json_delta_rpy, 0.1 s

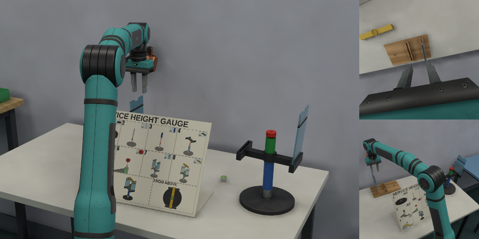R 793 221 245, -1 -1 -100, 5 100 -1, 35. Camera -1015 -724 840, 87 37 -34, 39 -92 0

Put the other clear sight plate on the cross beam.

{"arm": {"position": {"x": 0.7, "y": 1.9, "z": -4.1}}}
